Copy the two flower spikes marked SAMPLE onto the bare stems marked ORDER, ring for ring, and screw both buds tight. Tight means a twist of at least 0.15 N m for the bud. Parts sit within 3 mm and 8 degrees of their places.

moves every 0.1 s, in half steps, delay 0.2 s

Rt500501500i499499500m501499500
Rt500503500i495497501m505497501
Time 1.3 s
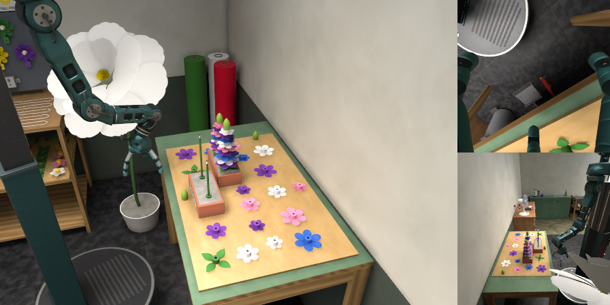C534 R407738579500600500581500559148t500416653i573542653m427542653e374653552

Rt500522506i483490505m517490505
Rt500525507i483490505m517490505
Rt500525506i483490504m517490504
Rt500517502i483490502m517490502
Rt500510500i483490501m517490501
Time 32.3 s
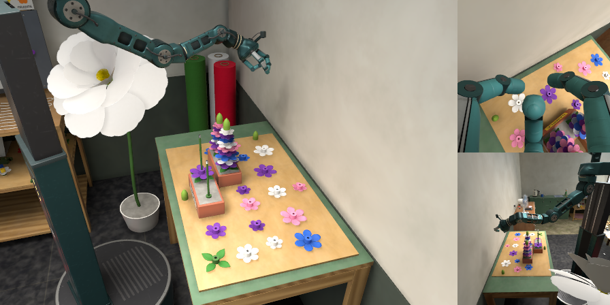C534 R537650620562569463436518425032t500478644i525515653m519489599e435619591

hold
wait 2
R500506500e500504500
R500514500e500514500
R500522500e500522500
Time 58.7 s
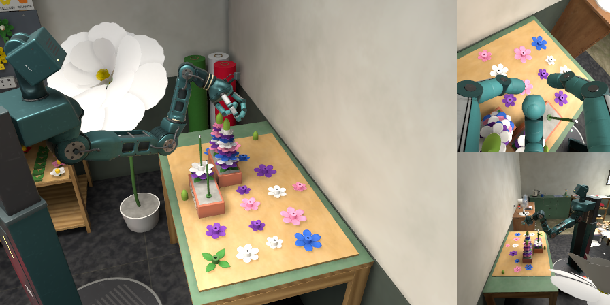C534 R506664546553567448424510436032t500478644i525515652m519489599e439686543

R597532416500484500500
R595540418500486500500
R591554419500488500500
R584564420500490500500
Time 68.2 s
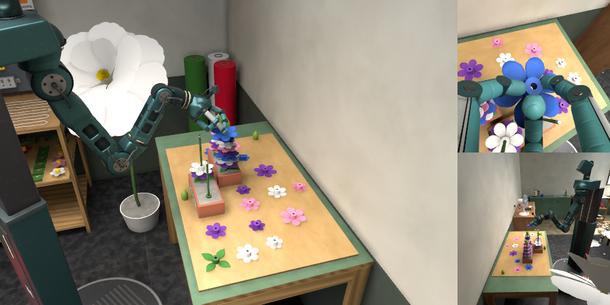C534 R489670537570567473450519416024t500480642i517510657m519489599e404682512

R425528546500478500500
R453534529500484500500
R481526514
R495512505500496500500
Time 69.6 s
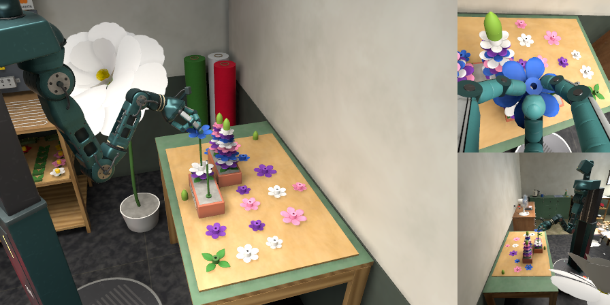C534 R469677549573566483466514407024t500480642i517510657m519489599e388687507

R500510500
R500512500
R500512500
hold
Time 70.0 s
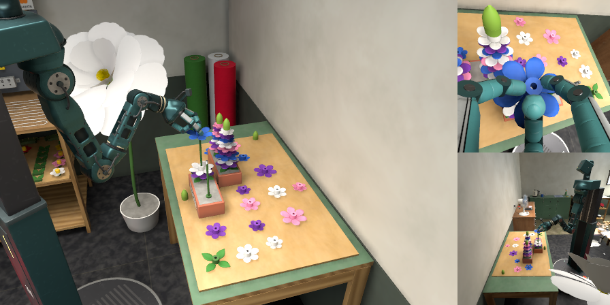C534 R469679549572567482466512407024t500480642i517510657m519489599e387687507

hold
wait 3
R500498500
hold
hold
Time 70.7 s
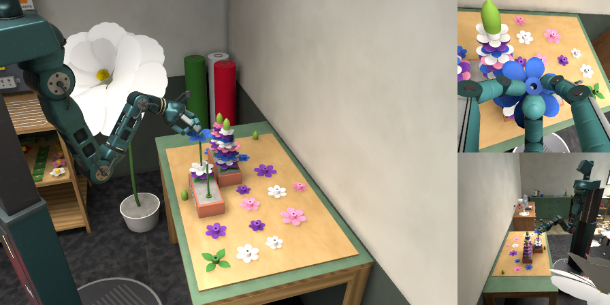C534 R469681549573567482466513407024t500480642i517510657m519489599e387687506

hold
R498504498
R498510498498500500500
R500528498496500497500
R500550500496500497500t500501502
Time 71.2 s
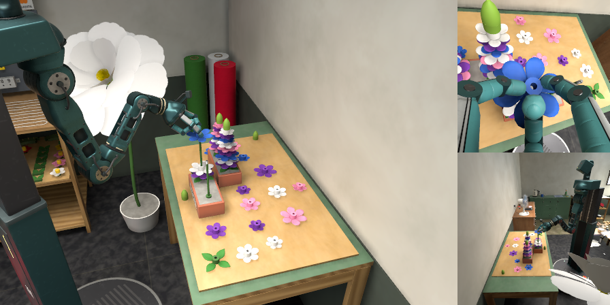C534 R469681549573567482466513407024t500480642i517510657m519489599e386687506

R500576500494500499500t500502502
R500594500494500499500t500504502
R500602500t500506500
R500598500t500507498
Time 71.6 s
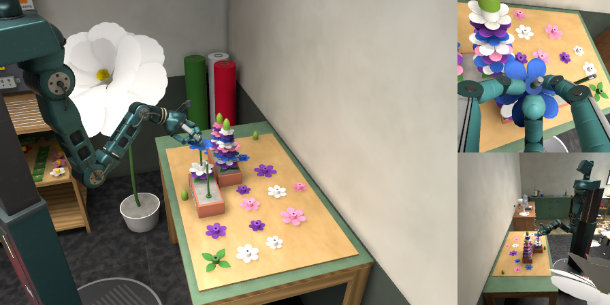C534 R469693549573565480466509406024t500479644i517510657m519489599e382688501

R500582498500500500500t500506497
R500560498
R500534498
hold
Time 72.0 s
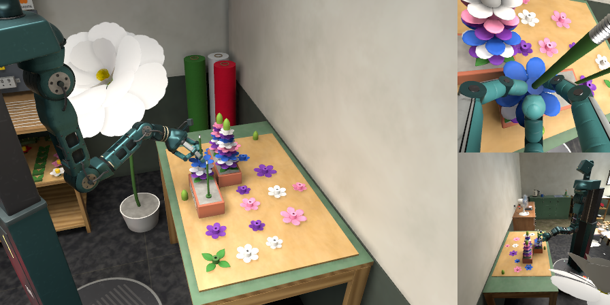C534 R469711549574564479466509406023t500482644i518510657m519489599e378688496

hold
R501500496
Rt500492502i504502500
Rt500493501
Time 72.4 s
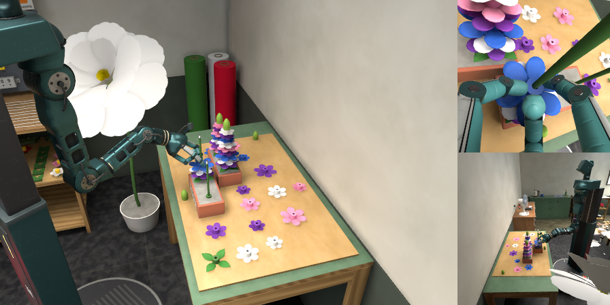C534 R469714549574564480466509406023t500482643i518511657m519489599e377688496

Rt500494500
Ri504502499
Rt500501500i504502499
R500498502t500502500i504502499
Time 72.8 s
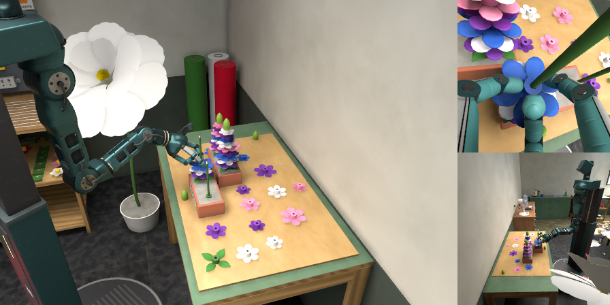C534 R469714549574564479466509406031t500476644i522512657m519489599e377688496

Rt500503500i504502499
Rt500502500i504502499
hold
Ri501501499
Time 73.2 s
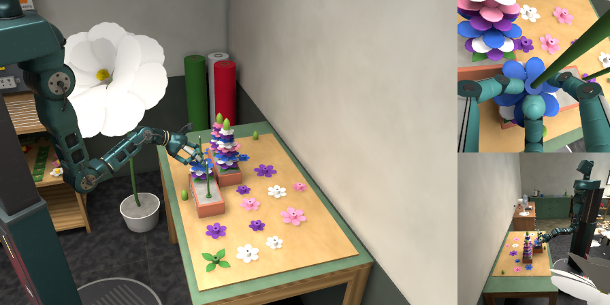C534 R469714549574564479466509406032t500478644i526515656m519489599e377688496

Ri500500499
Ri499499498
hold
R496498497i498499498
R484484490500500502500
R470472477499498504500
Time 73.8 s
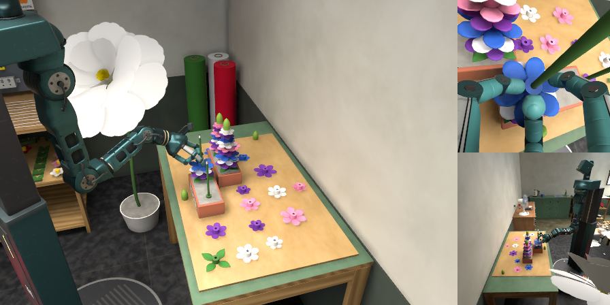C534 R469714549574564479466509406032t500478644i526515653m519489599e377688496

R468468440499494514500t500502498
R476476401497490522500t500501499
R497488377497488524500
R519504369495488523500t500500501
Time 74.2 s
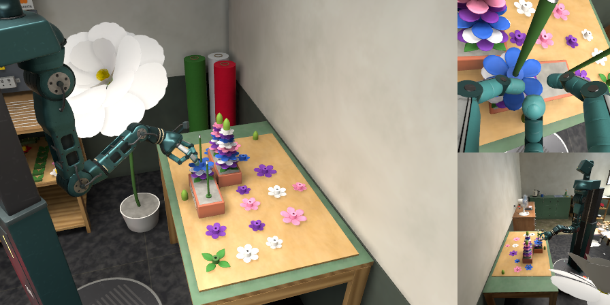C534 R463709541570569481468506405031t500479643i525514652m519489599e373688492

R535522372496488520500
R544540378499488516500
R552556388501490515500t500499501
R559566396501494513500
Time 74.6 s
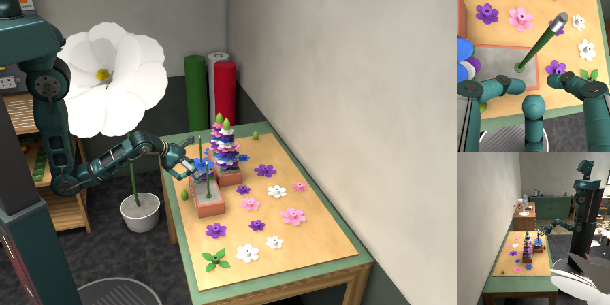C534 R467712514560579485477500403031t500479644i525514652m519489599e367688491

R559574412502498509500
R556576430503500507500
R538566457501502506500
R519550477
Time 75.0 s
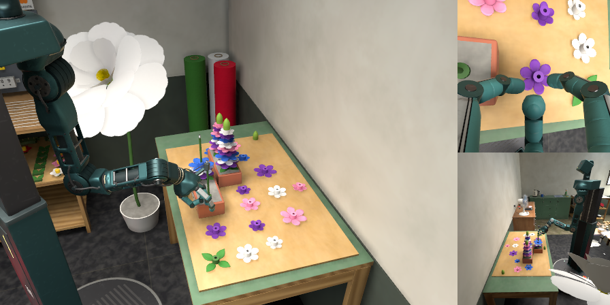C534 R479726494554584490481500402031t500478645i525514652m519489599e378688493

R504530493
hold
hold
hold
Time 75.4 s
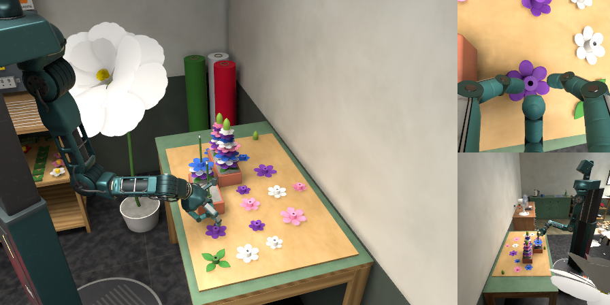C534 R482735490552585489480500402031t500478645i525514652m519489599e384688492

R502516498
R504534499
R502542498
R500536500
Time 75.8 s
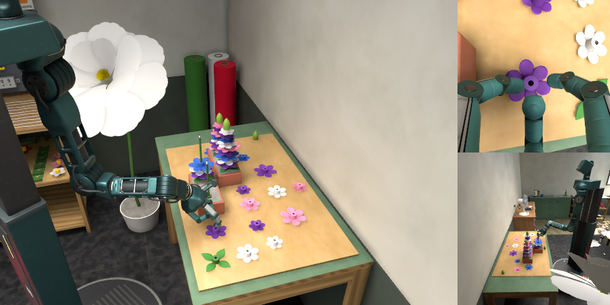C534 R482736490552585489480500402031t500478645i525514652m519489599e384688492

R500522500
hold
hold
hold
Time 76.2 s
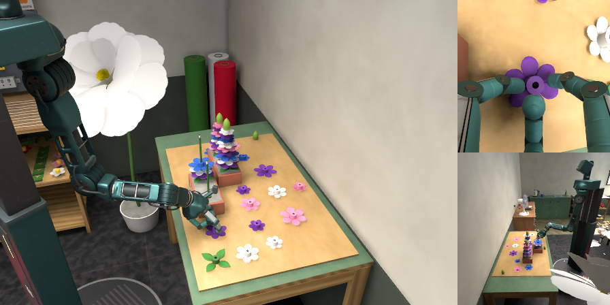C534 R483743489552585489480500402031t500478645i525514652m519489599e385688492

Rt500502500i496498501
hold
Ri496498501
Ri496498501
Ri496498501
Ri496498501
Ri496498501
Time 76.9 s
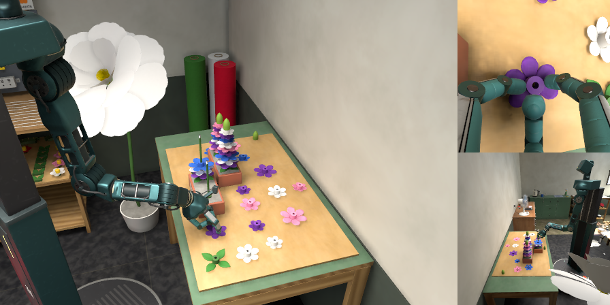C534 R483743489552585489480500402027t500480645i521512654m519489599e385688492

Rt500501499i496498501
Rt500499499
Rt500498499i496497500
Rt500497499i494497499
Rt500499499
R500498500t500501498
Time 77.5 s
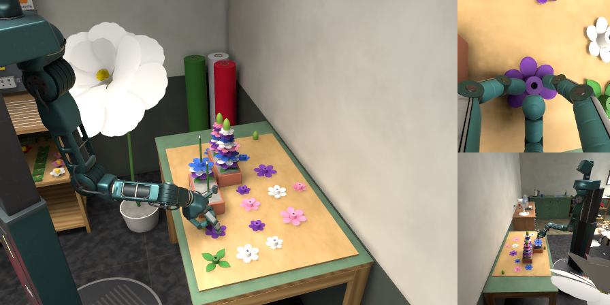C534 R483743489552585489480500402026t500479644i518511656m519489599e385688492

R504478501t500505497
R509454504t500508497
R515422507500498498500t500511496i497498499
R514400509502498498500t500511496
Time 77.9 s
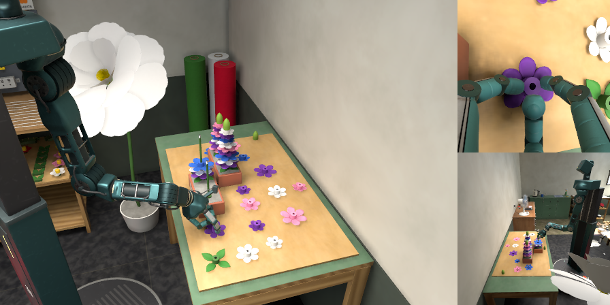C534 R483742490552585489480500402024t500478643i516509656m519489599e385688492

R514382513500498500500
R510376519
R508374528
R504378538498500502500
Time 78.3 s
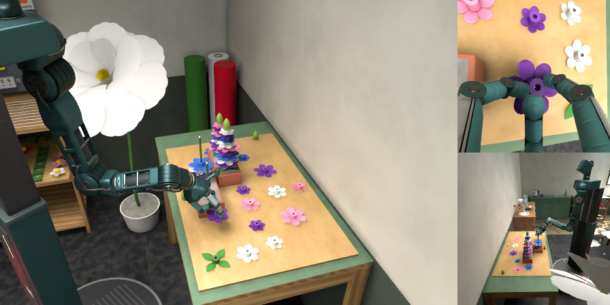C534 R485726491552585490481501402023t500485641i520511658m519489599e389687491

R502382549
R497388561498502500500
R489398573
R478408585500504498500
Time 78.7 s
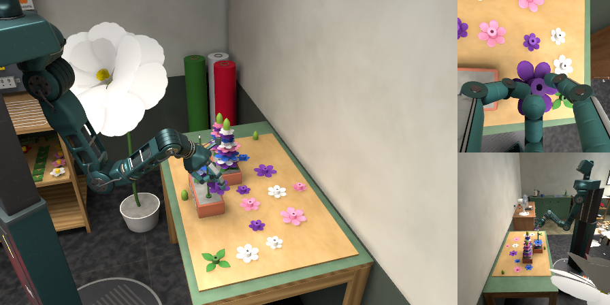C534 R487697499552585489481499402023t500487640i521512658m519489599e399685492

R468424595502504498500
R457440605502504498500
R454458611502502498500
R453474615502498498500
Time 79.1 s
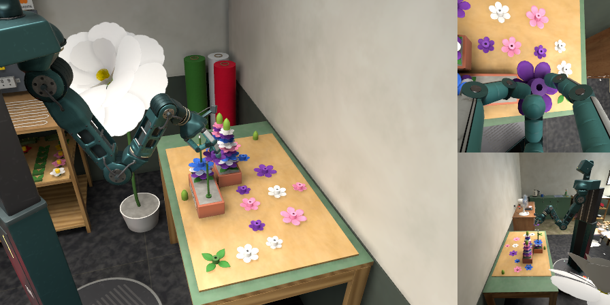C534 R483677516553584488479499402023t500487640i521512658m519489599e409681499

R457492609
R459508596502498498500
R472520566500498498500
R482528537500498498500
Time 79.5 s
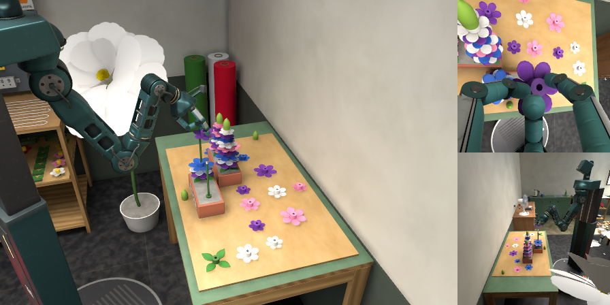C534 R473671539554584489479500402023t500487640i521512658m519489599e409680512

R493520515
hold
hold
R501506504494500499500
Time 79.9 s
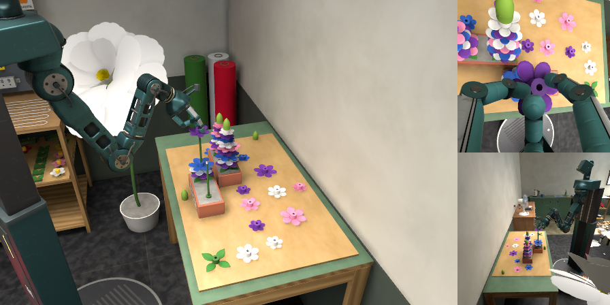C534 R469676549555583489479501402023t500487640i521512658m519489599e403681515

R502510511488500498500
R500510510490500498500
R499508504
R500508500
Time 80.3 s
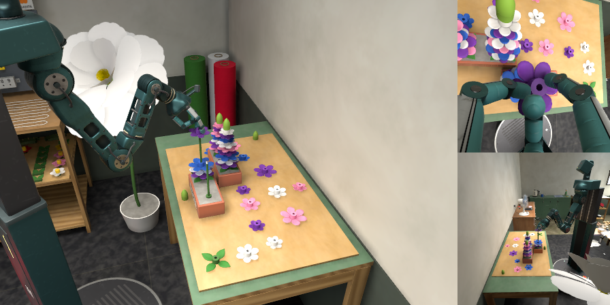C534 R469677549555582487479498402023t500487640i521512658m519489599e402681515

R500510500
R500512500
R500512500
hold
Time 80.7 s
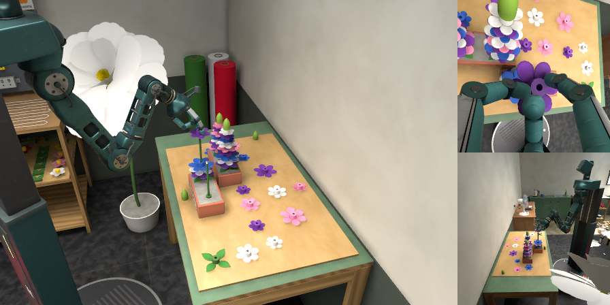C534 R469679550556582485479496402023t500487640i521512658m519489599e401682515

hold
R500500500
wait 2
R500504500498500500500
R500510500
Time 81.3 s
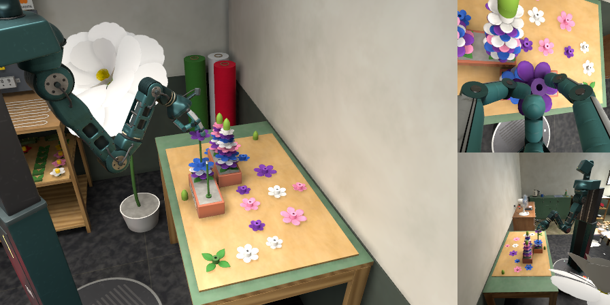C534 R469680550556582485479496402023t500487640i521512658m519489599e400682514

R500526500
R500542500498500500500
R498564500496500497500
R498580500496500497500
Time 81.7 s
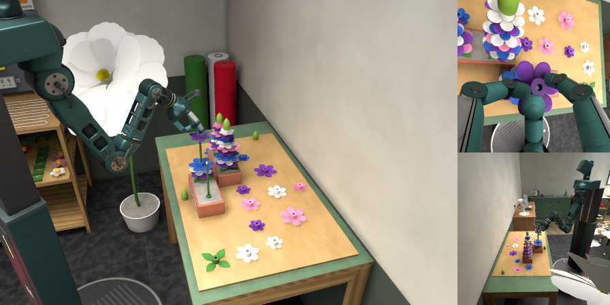C534 R469683550556581484479495402023t500487640i521512658m519489599e399683513

R500588500
R500584500
R500570500
R500550500
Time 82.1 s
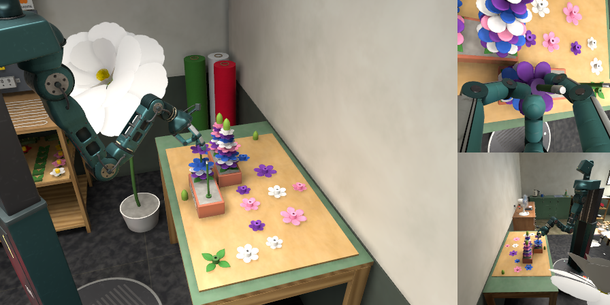C534 R469698550557580482479493402023t500487640i521512658m519489599e391686507

R500526500
hold
hold
hold
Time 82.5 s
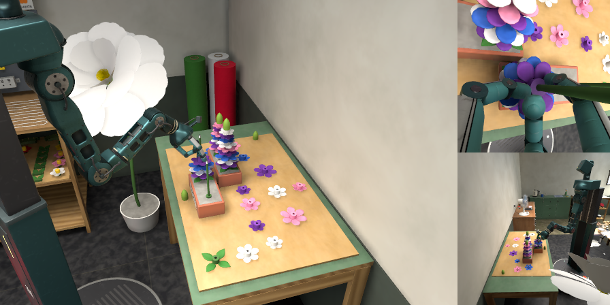C534 R469709550557580482479493402023t500487640i521512658m519489599e387687504

Rt500491503i504502499
hold
Rt500491503
Rt500495502i504502499
Rt500499501i504502499
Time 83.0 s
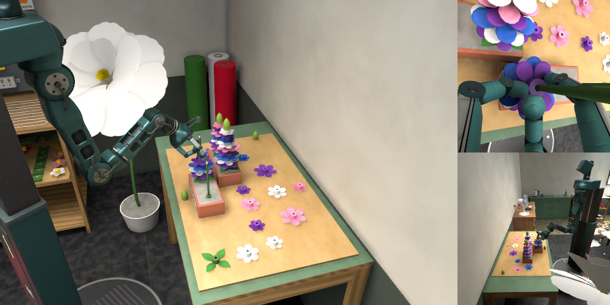C534 R469709550557580482479493402028t500481642i523513657m519489599e387687504

Ri504502499
Ri504502499
Ri502501499
Ri500500499
